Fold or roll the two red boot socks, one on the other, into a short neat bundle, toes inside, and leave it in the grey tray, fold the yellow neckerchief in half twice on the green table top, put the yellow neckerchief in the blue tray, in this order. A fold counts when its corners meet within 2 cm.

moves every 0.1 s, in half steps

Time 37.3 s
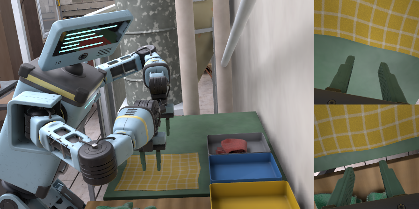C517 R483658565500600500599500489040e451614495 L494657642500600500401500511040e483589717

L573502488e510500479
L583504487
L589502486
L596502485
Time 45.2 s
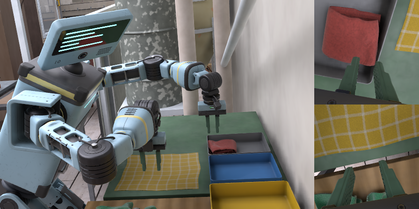C517 R483658565500600500599500489040e450614495 L546657639501600500400501509024e491596692

hold
hold
hold
L473500502500500500503
L444500505500500500505e492484545
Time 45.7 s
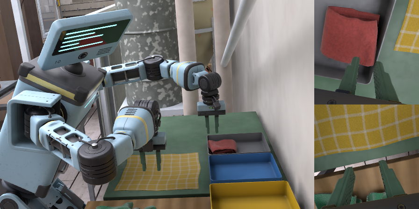C517 R483658564500600500599500489040e450614495 L543658638500600500400500509024e490596694

L428498508e489478553
L416498506500502502503e487484553
L406500507e485486554
L399500508500500500504e483486552
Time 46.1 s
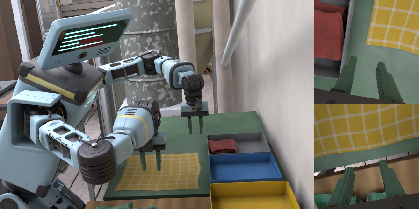C517 R483658565500600500599500489040e450614495 L525657640500600500401500510032e487592706

L395500509500500500500e480486549
L397498507e483486540
L408500507500502502500e487492530
L420498505500502502504e490494521
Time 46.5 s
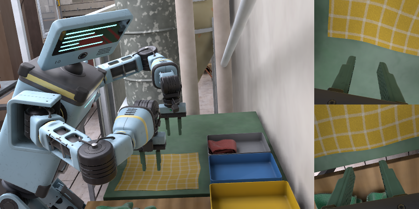C517 R483658565500600500599500489040e450614495 L503657642501600500401501511036e484589715

L432500505e491492517
L445502503
L469502503
L492496501
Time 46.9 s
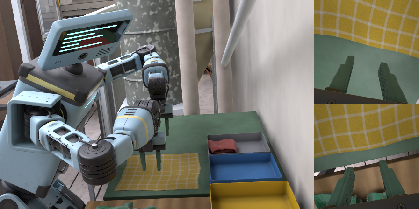C517 R483658565500600500599500489040e450614495 L492658643501600500401501511040e482588718

L500500500
hold
R500504502 L500504498
R500520510 L495520491
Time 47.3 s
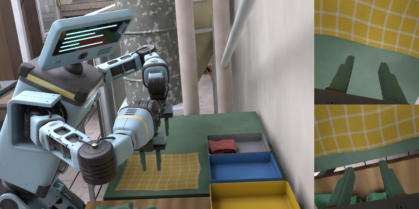C517 R483658565500600500599500489040e450614495 L492658643500600500401500511040e482588717

R501538520 L492538487500498500500
R500550526500498500500 L491550482
R499554528 L489554482500498500500
R500550524500498500500 L488552484
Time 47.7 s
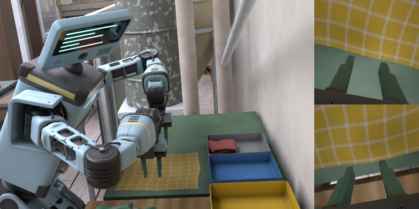C517 R483668570500600500600500490040e453620499 L490668639500600500400500510040e485594713

R499546520 L490548486e510520479
R500540512 L495540491
R499536506 L499534496
R500528502 L498528500
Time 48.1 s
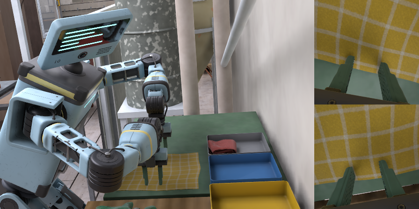C517 R483677573499600500600501491040e454624501 L488677637500600500400500509040e487598710

R500520500 L500520500500498500500
hold
L500510502
R500508500
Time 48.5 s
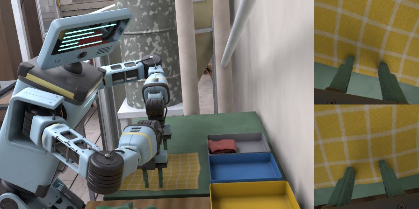C517 R483679573500600500600499491040e454625501 L488679637501600500400501509040e487599709

hold
R500508500500500500490 L500510500500500502490
R500508498502500500490 L500510498500500502490
R499508496502500502490 L500510498500500502490
R499508494500500502490 L498510498500500500490
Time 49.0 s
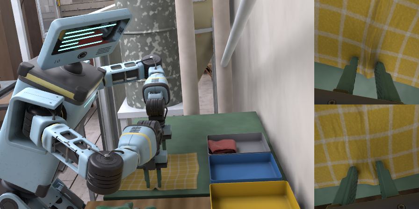C517 R483679573501600500600499491029e453625501 L488679636500600500400500509024e487599709

R499508492500500502490 L499508496500500500490
R499506492500500502490 L499508496500500502490
R499502494500500502490 L498502498500500502493
R496484501500500500494 L495484505500500500495
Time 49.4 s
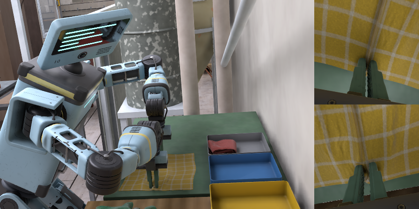C517 R483679572500600500600500491010e453625501 L488679636500600500400500508005e487599709

R492460511500500500495 L494462513
R487438520e521470510 L490440521500500500500
R486430526e526464514 L485430528e483456532
R482426534500500502500 L480424535501500504500
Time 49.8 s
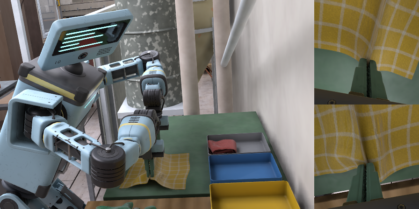C517 R480667576500600500600500491003e456620502 L486667640500600500400500509003e485593714

R477426541499500506500 L477424541501500506500
R472430546499498508500 L474430548501500506500
R471432552501498508500e539452545 L471434554501500508500
R471438552501500508500e536440542 L471438554501500508500
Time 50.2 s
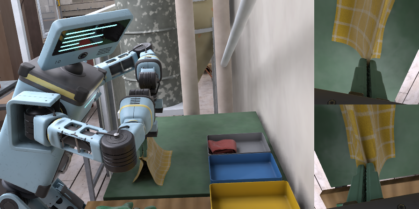C517 R475651586496600501600504492003e465612511 L480651650496600500400496508003e477586726

R471444550501502508500e531450546 L471444550503500509500
R475454542501500508500e525468543 L474454544503500509500
R482462534501500506500 L482462536501500506500
R491478519499500504500 L490480521
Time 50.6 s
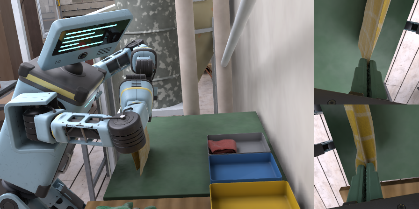C517 R469641596490600501599510491003e470603520 L474641660490600500401490509003e469583736

R497494506 L497492506502500502500
hold
R500502498
hold
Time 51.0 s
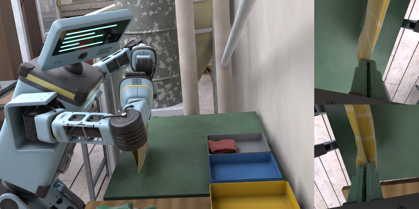C517 R469640596490599501599510491003e471603521 L474640660489599501401489509003e469582736

hold
hold
hold
hold
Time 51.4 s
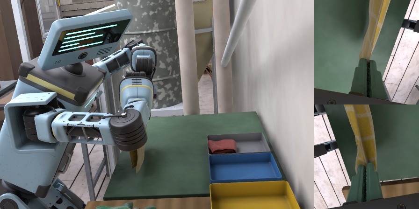C517 R469640597490599501599510491003e471603521 L474640660489599501401489509003e469582736

hold
hold
hold
hold
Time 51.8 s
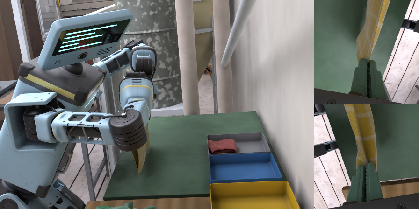C517 R469640597490599501599510491003e471603521 L474640660489599501401489509003e469582736

hold
hold
hold
hold
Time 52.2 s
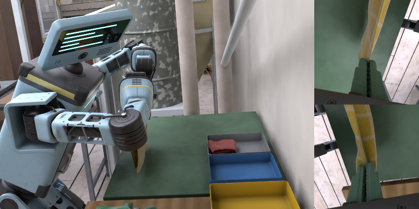C517 R469640597490599501599510491003e471603521 L474640660489599501401489509003e469582736

hold
hold
hold
hold
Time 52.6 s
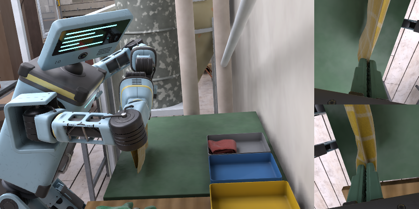C517 R469640597490599501599510491003e471603521 L474640660489599501401489509003e469582736

hold
hold
R525516498500500498500 L527518498501500496500e505500497
R553534497499500494500 L553534497499500494500
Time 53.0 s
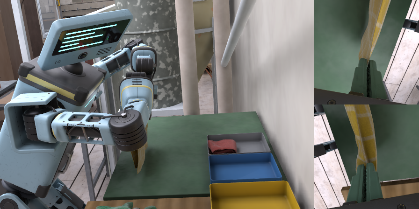C517 R471641596491600501599510491003e471604520 L476641660491600501401491508003e469582736

R572542494500500490500 L572542496499500492500
R580540493500500488500 L580542495500500488500
R580544493498500489500 L580544493500500488500
R578550493499500492500 L578550495499500492500e519518481
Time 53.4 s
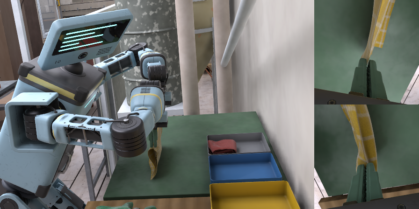C517 R487650595497600500600503491003e471608521 L493650659498600500400498508003e474587732

R574556494 L572556496499500496500
R570560493501500496500 L568560495
R568564495 L566564495500500498500
R565562497e507520519 L564564494
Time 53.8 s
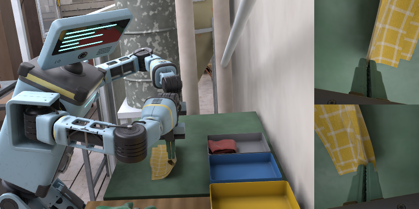C517 R503663594500600501600501491003e471615523 L508663658499600500400499508003e478594727

R558562495 L558560495
R551556496 L551556496
R541546497 L541546499e514520476
R533534497500500498517 L531534499500500498517
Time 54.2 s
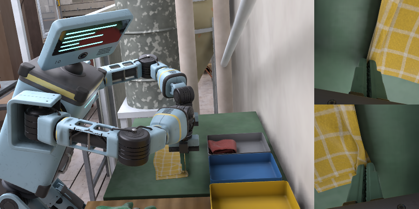C517 R514675593500600500600500491003e472619527 L519675657499600500400499509003e482600721

R525518498 L525516498
R521506497498500500536 L521504497500500500535
R520498499 L519496497
R518494499 L518492499
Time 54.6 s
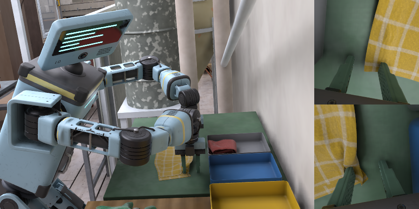C517 R519677592500600500600500491040e473620530 L524677656499600500400499509040e484602718

R512470500 L512470498
R504446501500504498500 L505446493500504500500
R488440502500524498500 L501440472498518500500
R472448499502546498500e496474477 L495450444498534502500e513474460
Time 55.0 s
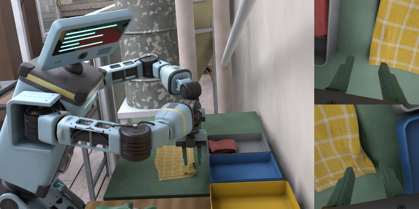C517 R519668592501600500599499484040e474616530 L526668654500600499401500514040e484598717

R460470499502566498503 L493470422497546506500
R452490498502580498500 L490490411497554508500
R449500502503588496500 L488500413497558506500
R453500500503588496500 L489500417497556506500
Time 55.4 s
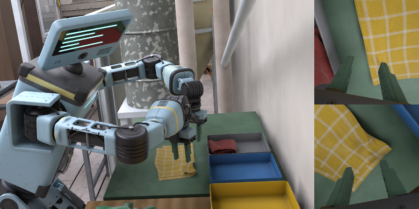C517 R509664592504600501574498433043e471616523 L524664636495600499414496551040e489598703

R453500500505588497500 L489500421497554506500e514508425
R455500501504588499500e489508482 L489500421497554506500e510504427
R456500499502588498500e492506487 L491498421495554505500e504506426
R456500499502588498503e493508491 L490500423495554505500
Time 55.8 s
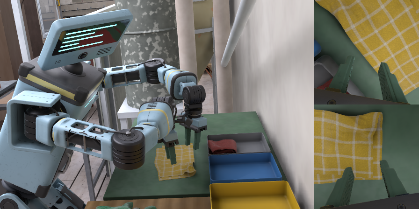C517 R501664592508600501525499403043e469618520 L522664620491600500439495579040e491599686

R454500498503588496500 L490502423497554506500
R454498498503586496503 L491498419497554506500
R452500498503584496500 L489498417497554506500
R453500500504580499500e496510499 L489500419497552504500
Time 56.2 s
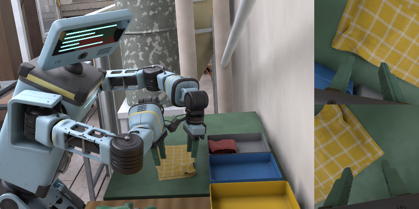C517 R489664592511599497454503411047e468621518 L519664601486599503481495598040e490603666

R457500501504566499500e500490498 L492500428495546503500
R466500498500550498500e504482501 L493500442495538503500
R480500499500528500500e502492500 L495500469498520502500
L500498490500506500500
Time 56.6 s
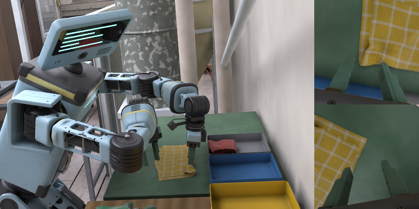C517 R482664592511599495424505435047e468619518 L518664588484599505508497600040e485604651

R500500502500502500500 L502500500
hold
R500500500
L499500504
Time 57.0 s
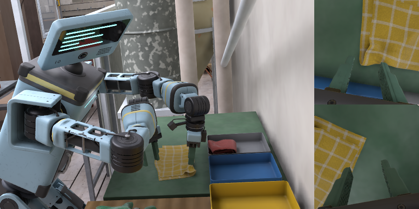C517 R482664592511599495424505435047e468619518 L518664588484599505508497600040e484604650

L494500523498500498500
L486502548499500496500
L480502570497500495500e530484600
L475502579497500495500e522480611
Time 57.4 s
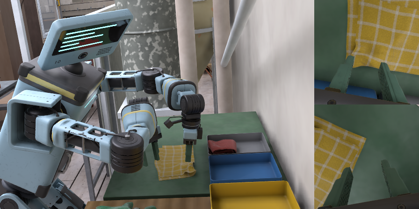C517 R482664592511599495424505435047e468619518 L515664598487599503508498600040e489603665

L472502587496500497500e516488612
R502500500500496500497 L470502594496500497500e508492613
R508500499502482502500 L470502598497500495500e497488617
R516500501501466504500 L470500598497502495500
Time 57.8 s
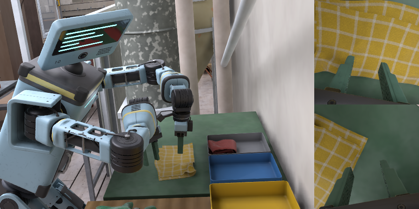C517 R483664592511599496428505431044e468619518 L509664618492600500508500600040e491599690

R518506501501456506500 L468504598497502495500
R520504499501456506496 L470502598497500495500
R520502499503456507500 L470502596497500495500e467494604
R518502499503456505497 L471502592497500495500e459492599
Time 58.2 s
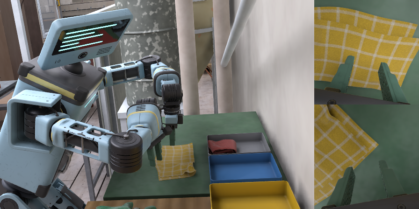C517 R487665592506600500454503411040e467619517 L502665639496600497509503600040e485599714

R518502499501456504500 L472502585497500495500
R520502501501456504497 L476500573
R518506499501456506500 L479504563498502498500
R518502499501458504500 L486502550
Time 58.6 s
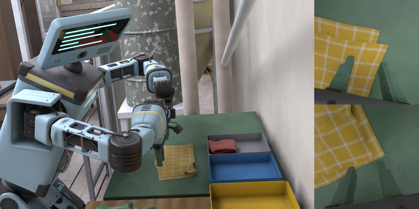C517 R491665592502600502486502401034e467618517 L497665656499600495509505599040e476599732

R510500500502474502500 L491500529
hold
L500500500
R500500500500500500500
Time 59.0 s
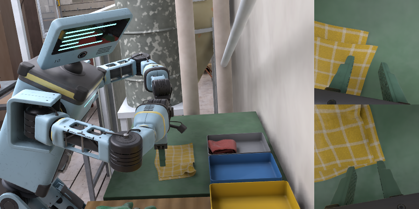C517 R492665592500600503498503400034e467618517 L495665660499600495510505599040e473599735

hold
R500504500 L500504500
R500524500 L501524506500504500500
R498546500500498500500 L502546511500510500500
